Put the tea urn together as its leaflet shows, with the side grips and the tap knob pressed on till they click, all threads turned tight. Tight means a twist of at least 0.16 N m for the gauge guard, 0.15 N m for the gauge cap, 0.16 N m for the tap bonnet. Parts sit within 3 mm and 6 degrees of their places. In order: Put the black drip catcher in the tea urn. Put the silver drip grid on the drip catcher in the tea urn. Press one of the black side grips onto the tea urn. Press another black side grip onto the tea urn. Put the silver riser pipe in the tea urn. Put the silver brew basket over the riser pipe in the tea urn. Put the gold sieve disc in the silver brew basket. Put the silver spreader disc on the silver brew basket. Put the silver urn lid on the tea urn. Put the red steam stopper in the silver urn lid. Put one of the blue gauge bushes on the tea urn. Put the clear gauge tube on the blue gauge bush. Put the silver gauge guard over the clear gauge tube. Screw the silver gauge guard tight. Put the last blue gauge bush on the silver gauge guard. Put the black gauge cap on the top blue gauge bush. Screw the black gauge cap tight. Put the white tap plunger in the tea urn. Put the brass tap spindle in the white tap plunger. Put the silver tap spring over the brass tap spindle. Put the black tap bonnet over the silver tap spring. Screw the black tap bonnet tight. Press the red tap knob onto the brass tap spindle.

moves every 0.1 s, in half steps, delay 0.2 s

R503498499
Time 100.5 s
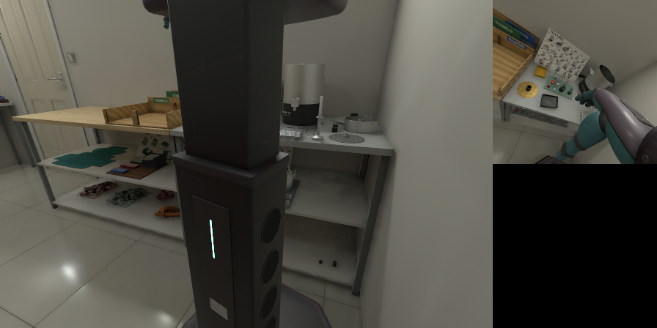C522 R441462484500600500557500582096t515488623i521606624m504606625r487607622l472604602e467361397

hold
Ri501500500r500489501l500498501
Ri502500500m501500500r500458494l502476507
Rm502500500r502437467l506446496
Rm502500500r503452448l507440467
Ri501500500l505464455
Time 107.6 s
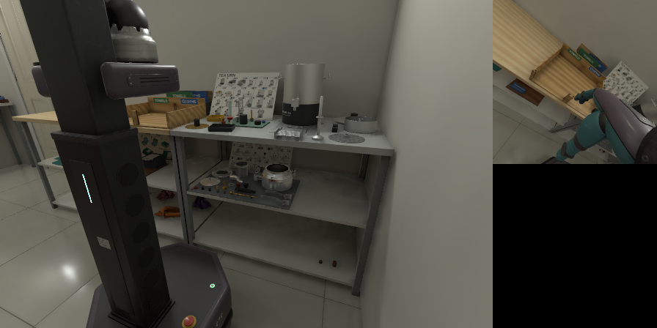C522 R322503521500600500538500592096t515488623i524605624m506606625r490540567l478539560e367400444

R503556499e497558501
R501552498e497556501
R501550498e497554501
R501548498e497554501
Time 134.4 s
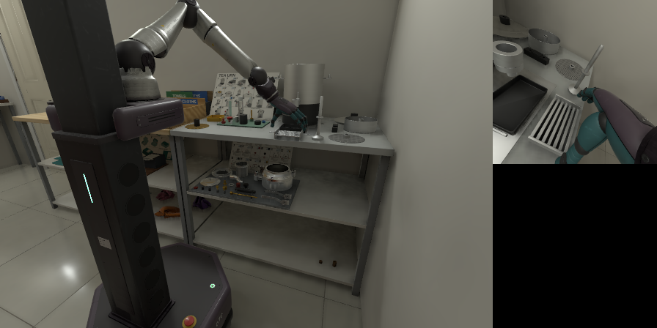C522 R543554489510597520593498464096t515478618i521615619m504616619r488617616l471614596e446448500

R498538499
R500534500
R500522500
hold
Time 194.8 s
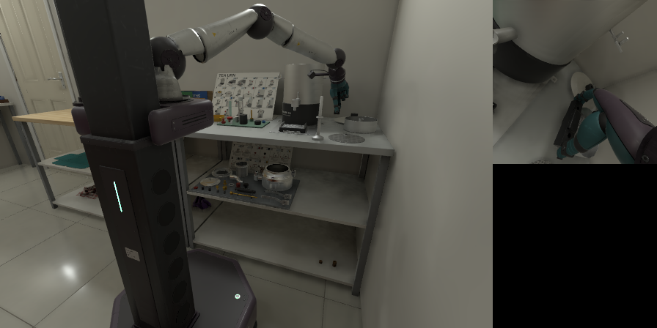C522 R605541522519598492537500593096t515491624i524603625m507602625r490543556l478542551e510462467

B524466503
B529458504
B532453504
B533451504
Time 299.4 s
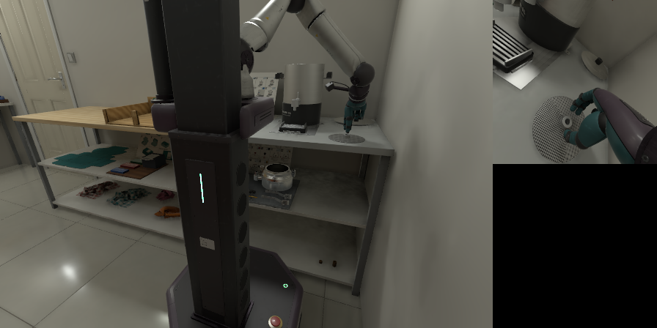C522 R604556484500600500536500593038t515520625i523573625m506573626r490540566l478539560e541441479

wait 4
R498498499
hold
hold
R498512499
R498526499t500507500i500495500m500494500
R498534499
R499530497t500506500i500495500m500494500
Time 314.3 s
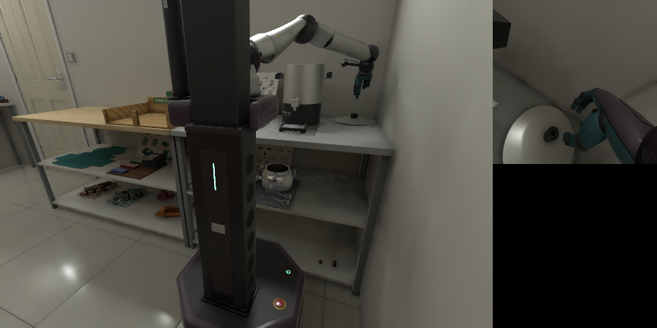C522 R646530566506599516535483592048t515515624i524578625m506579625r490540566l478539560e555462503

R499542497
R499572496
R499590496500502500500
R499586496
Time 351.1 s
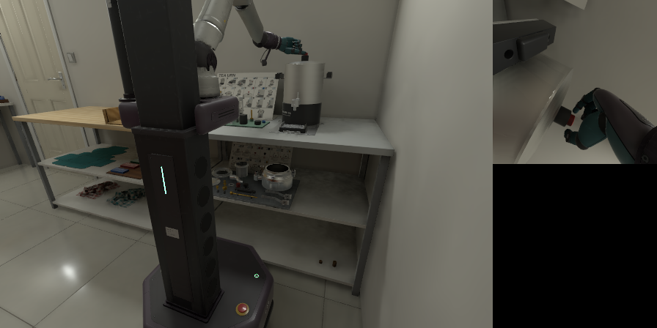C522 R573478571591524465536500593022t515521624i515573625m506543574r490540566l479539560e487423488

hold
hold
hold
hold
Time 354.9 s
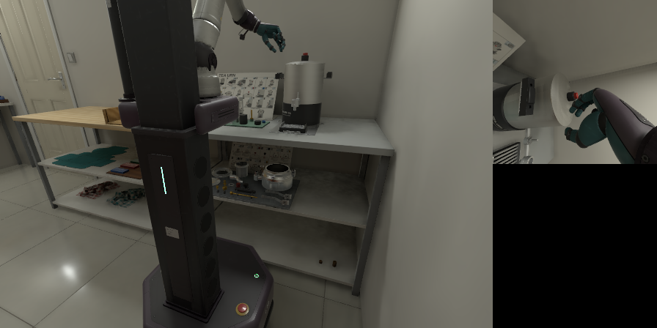C522 R538474565544581461584478549029t515525624i523569626m506569625r490540566l479539560e480417483

R470506488534530523500
R470510488533528522500
R470518488532528524500
R470526488532528524500
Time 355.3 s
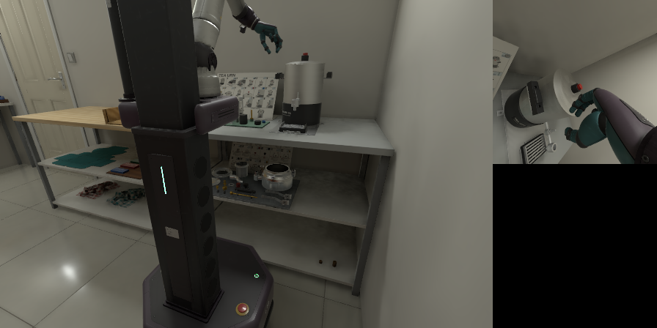C522 R532476564527592471594482530029t515525624i523569626m506569625r490540566l479539560e479416481

R469538487533530522500
R469552487533530522500
R470578488531528521500
R477602488528524518500e511502498
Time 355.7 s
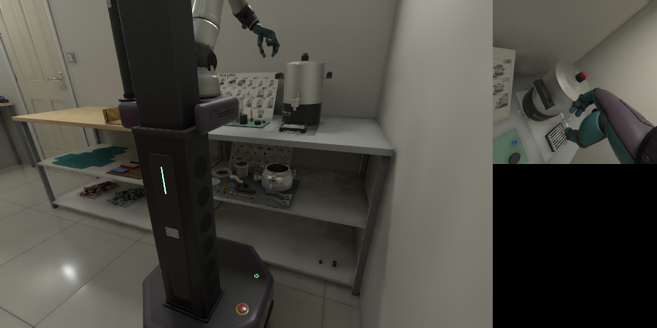C522 R526481562511598486599490512029t515525624i523569626m506569625r490540566l479539560e479415478

R484622490519516513500e517510512
R492634493
R497640497
R499642496
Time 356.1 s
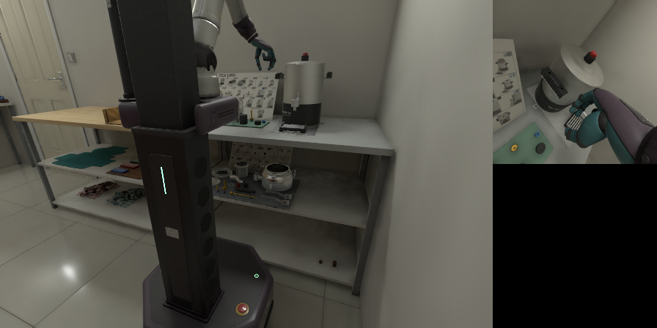C522 R522498562501600499600499499029t515525624i523569626m506569625r490540566l479539560e480415477

R499642497
R499642496
R499642496e519552566
R499640496e521558569
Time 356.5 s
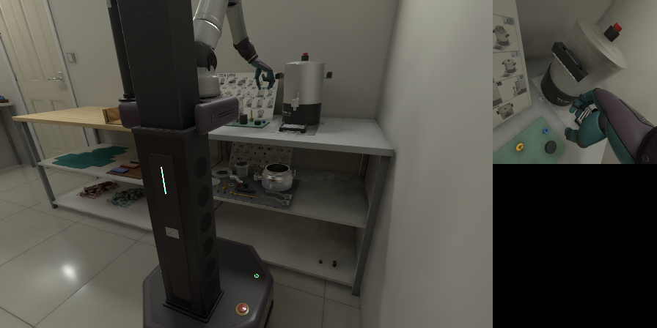C522 R522521562500600500600500498029t515525624i523569626m506569625r490540566l479539560e483419485

R499634497
R499624497
R501598498
R501570498
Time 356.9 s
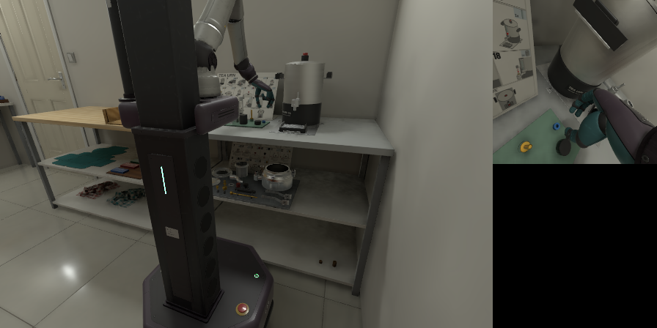C522 R522544562500600500600500498029t515525624i523569626m506569625r490540566l479539560e485428496

R501538498
hold
hold
hold
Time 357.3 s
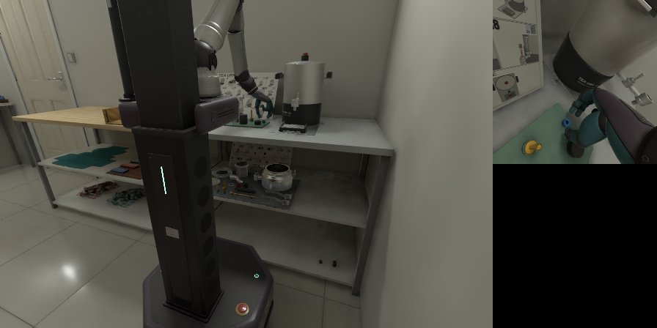C522 R522555562500600500600500498029t515525624i523569626m506569625r490540566l479539560e486435503

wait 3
R499510497
R497520497t500505500i500494500m500495500
R497528497
R499526497t500505500i500494500m500495500
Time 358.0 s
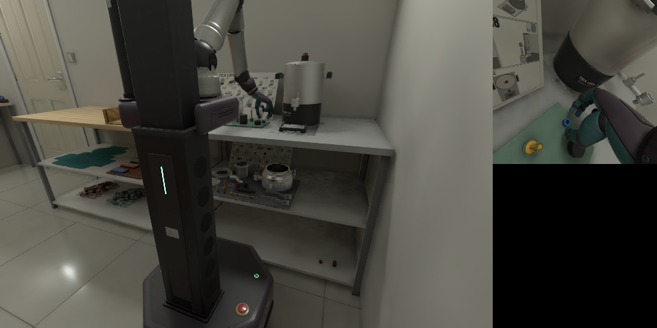C522 R522556561500600500600500498029t515525624i523569626m506569625r490540566l479539560e486436504

Rt500505500i500494500m500495500
R501508498t500504500i500494500m500495500
Rt500505500i500493500m500495500
Rt500499500i500498499m500495500
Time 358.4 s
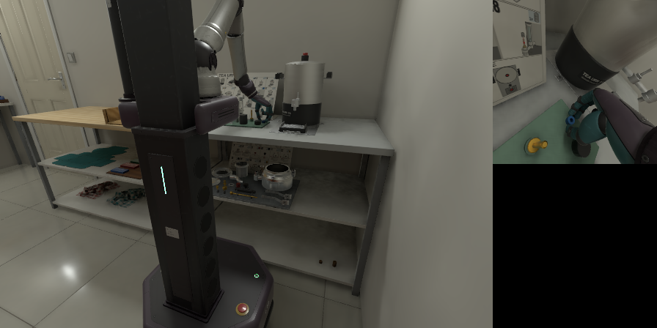C522 R522560561500600500600500498016t515531624i524561626m506563625r490540566l479539560e485438506

Rt500499500m500495500
Rt501506498i499495498m500499499l500500499
Rt501513497i499493499m500499499r500500497l500500498
Rt501512497l501500497
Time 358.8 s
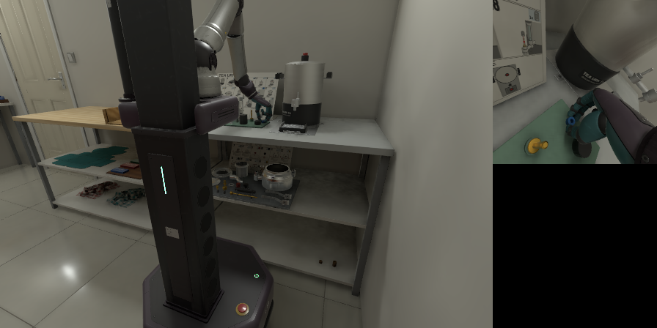C522 R522561561500600500600500498013t515530625i524558626m506557626r490540566l479539560e485439506

Rt501510498m500498499r500500497
Rt502508498r500500497l501501497
Rm500497498r500500497
hold
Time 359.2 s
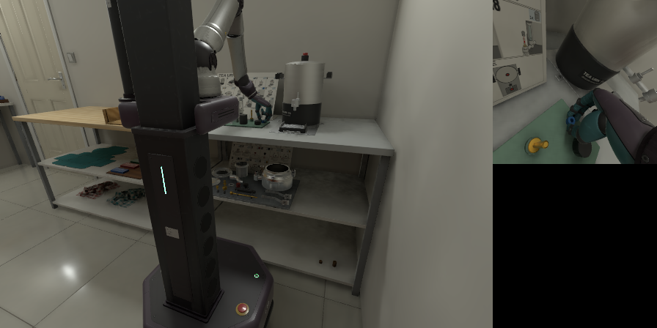C522 R522561561500600500600500498010t514533624i524558627m506558626r490540563l479539557e485438506

R501490498t502509498m500498499r500501497l500500498
R501474498
R505450487e507468468
R511426468r499501499l500501499
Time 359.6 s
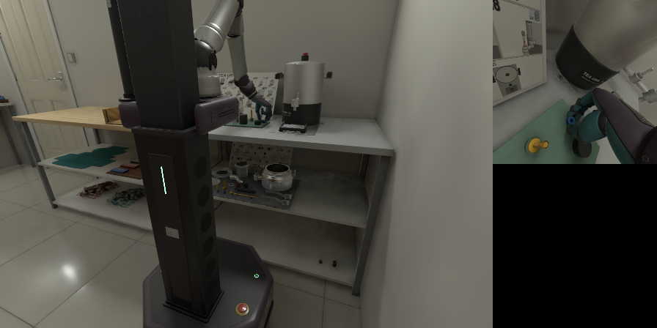C522 R522560561500600500600500498010t514532625i524558627m506557625r490540560l479540554e485438506

R518410447
R524402432
R529400423
R533398418
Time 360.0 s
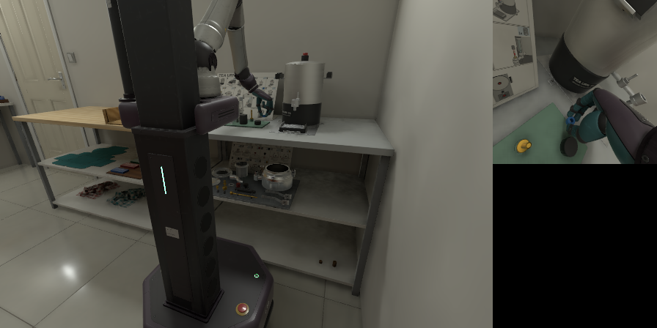C522 R523550558500600500600500498010t514533625i524558627m506557625r490541558l478541553e486431499

R540398421
R550400424
R565406434
R582414446
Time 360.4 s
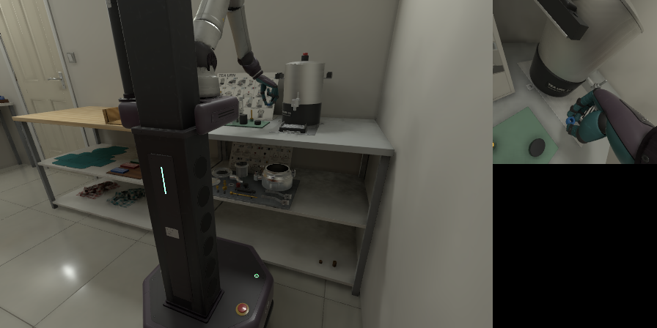C522 R528534545500600500600500499010t514533625i524558627m506557625r490542558l478541553e484419483

R600426463t503509497i498492497r500501499e519484452
R615440481e533498473
R617456492e543510492
R613472499
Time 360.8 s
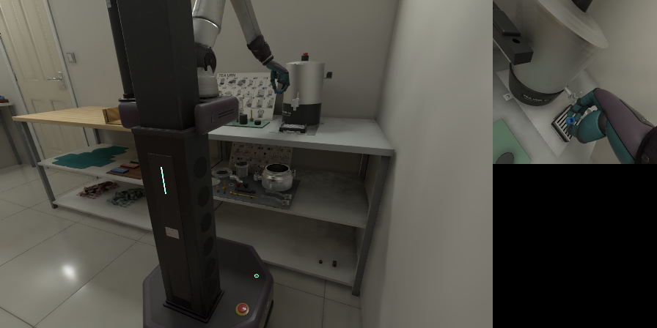C522 R541520536500600500600500498010t514533625i524558627m506557625r490542558l478541553e484413471

R587492501
R553512499
R522520497
R507514498
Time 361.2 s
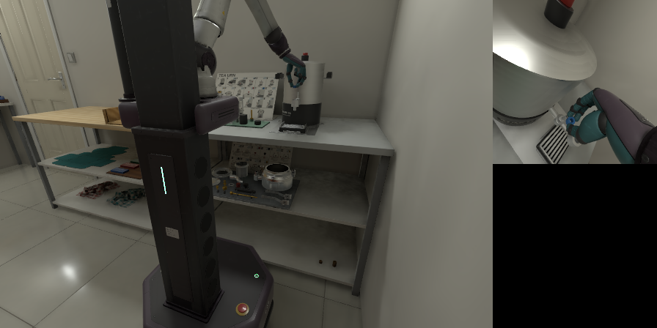C522 R559514536500600500600500498010t515532624i524558626m506557625r490542557l478541553e491415471

hold
hold
hold
hold
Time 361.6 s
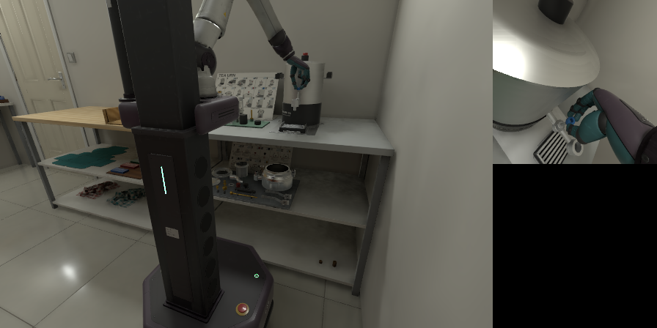C522 R562517536500600500600500498010t515532624i524558626m506557625r490542557l478541553e493416472

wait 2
R497504497504500499500
R497508497508500501500
R497514497508500501500
R499516497506500500500
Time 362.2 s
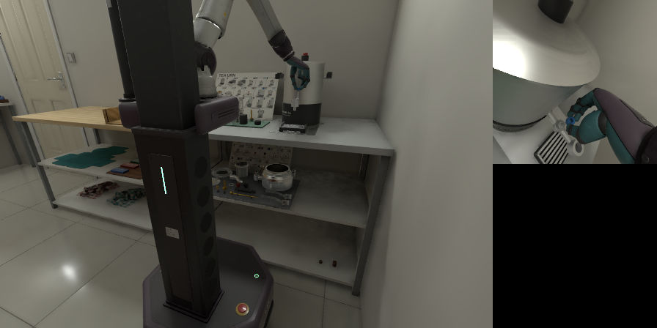C522 R561517536500600501600500498010t515532624i524558626m506557625r490542557l478541553e493416472

R499512497
hold
R499502497
hold
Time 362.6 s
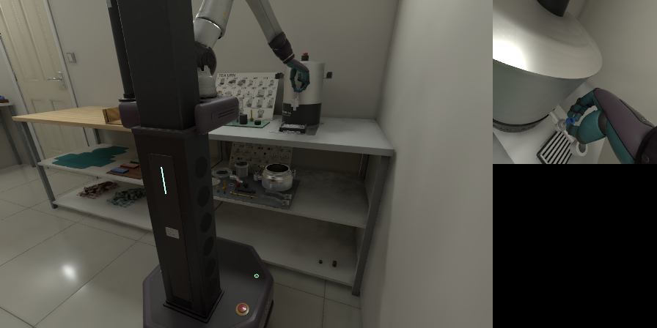C522 R561520536500600504600500498010t515532624i524558626m506557625r490542557l478541553e493416472

hold
R499514497
R499528497
R499534497
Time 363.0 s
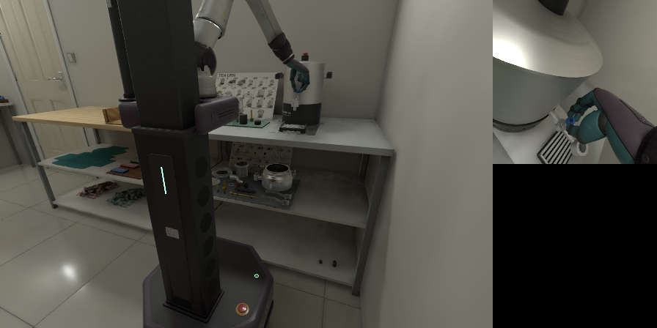C522 R561520536500600504600500498010t515532624i524558626m506557625r490542557l478541553e493416472

R498532499
R498520499
hold
hold
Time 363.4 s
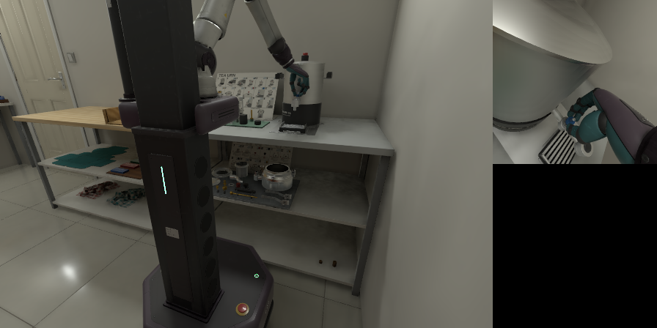C522 R561525536500600504600500499010t515533624i524558626m506557625r490542557l478541553e494418475

hold
hold
R501500498
hold
hold
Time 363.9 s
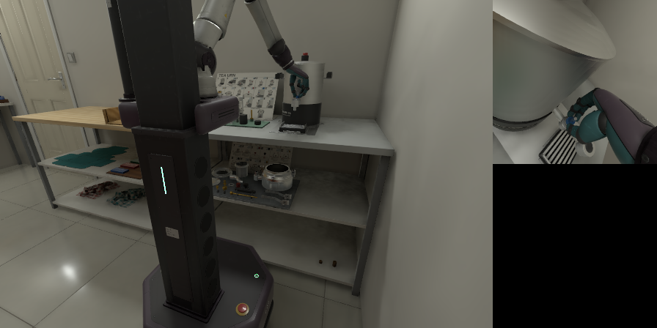C522 R561526536500600504600500499010t515533624i524558626m506557625r490542557l478541553e494418475

Rt501505499i499496499m500499500
Rt500501500i500501500m500500501
Rt500498500i500502500m500502500
Rt500496500i500504500m500505500
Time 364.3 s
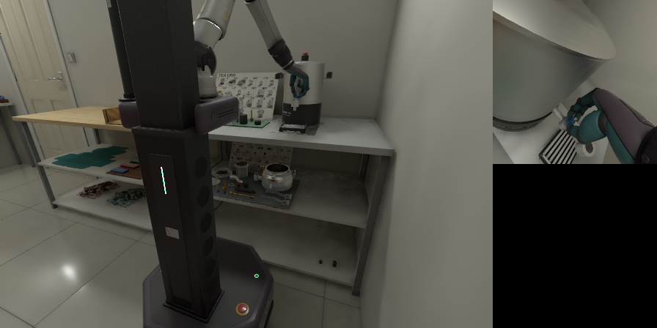C522 R561526536500600504600500499010t515532624i524558626m506557625r490542557l478541553e494418475

Rt500490499i501514499m500512499r500500502l500500502
Rt500492500i499511499m500510500r500500503
R499498497t500497500i499506499r500500504l501498503
Rr500500503l501498503
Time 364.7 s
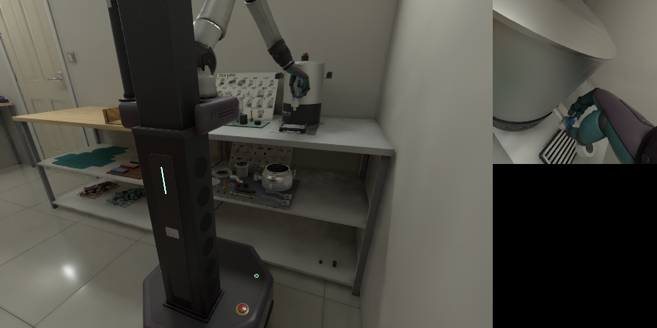C522 R561526536500600504600500499022t515527624i524564626m506563625r490542558l478541553e494418476

R499494497i500499500l500499504
R499484497r500500502l500500503
R499472497r500500502
R501458498l501500501
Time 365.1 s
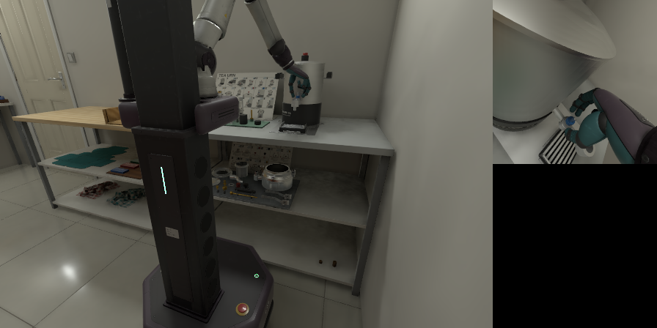C522 R561526536500600504600500499031t515524624i523570625m506569625r490542562l479539557e494418475

R500454500r500499501
R500460500r500499501
R498472499
Rr500499501
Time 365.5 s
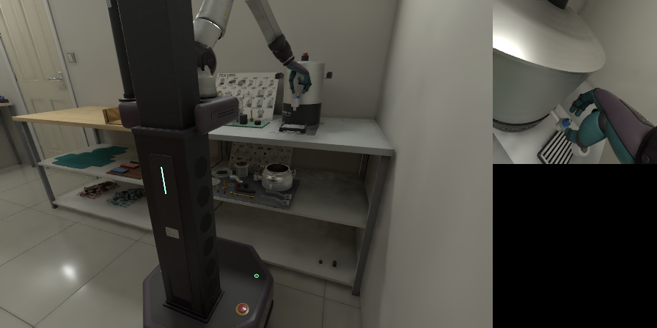C522 R561521536500600504600500498031t515524624i524570625m506569625r490542564l479539559e492416473

hold
R501496498
Rr500500501
hold
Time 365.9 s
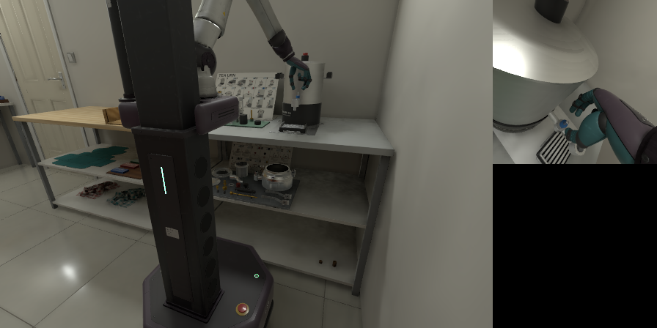C522 R561517536500600504600500499031t515524624i524570625m506569625r490540565l479539559e492416471

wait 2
R487494500500494500500t500503500i500498500m500499500
R471488503500486500500t501508498i500496499m500497499r500500498l500500498
R449478506500472500500t500503500i500499500m500499500r500500499l500500501
R431472510500462500500t500498500r500500501l500500501
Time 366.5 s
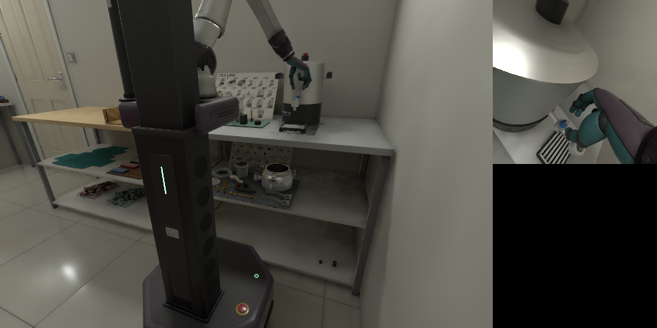C522 R561517536500600504600500500028t515526624i524569625m506569625r490540566l479539559e491415471

R420466512498454499500r500500501
R413464512498452499500
R411464513500450500500e466476446
R411464513500450500500
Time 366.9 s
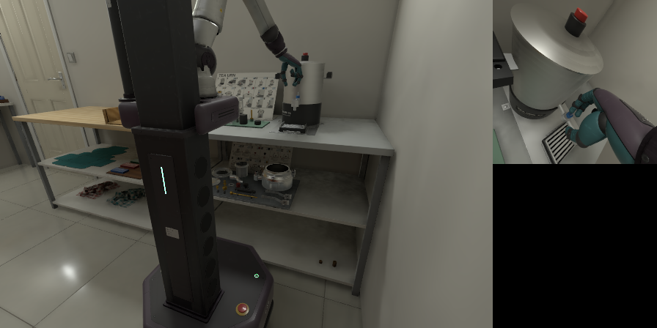C522 R550512538499600504598500521027t515526624i524568625m506568625r490540566l479539560e486412466

R411464513500448500500
R410466515500448500500
R413470518500448500500
R414476521498448499500
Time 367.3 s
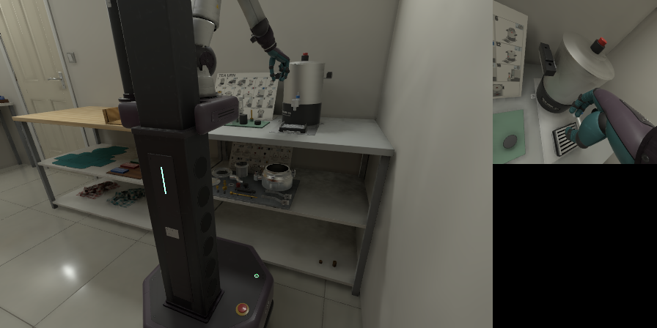C522 R535507541499600503588500548028t515525624i524568625m506568625r490540566l479539560e480408457

R417484524498448499500
R420490529500448500500
R423496532500450500500
R425502538500450500500
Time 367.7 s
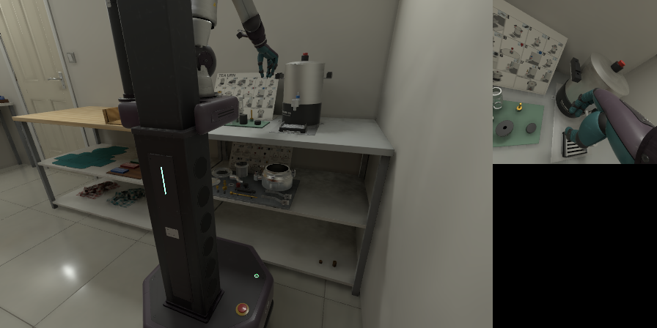C522 R521503544499600502570500571028t515525624i524568625m506568625r490540566l479539560e476406451

R429510541500448500500
R432516544500448500500
R434524549500448500500
R437528552500448500500
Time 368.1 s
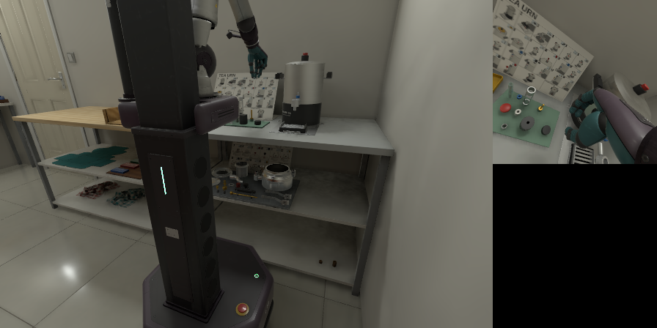C522 R509504551499600501546500589028t515525624i524568625m506568625r490540566l479539560e478406451

R440534557502448501500e579532540
R442540558502450501500e587540549
R443544561502450501500
R445546561501450498500
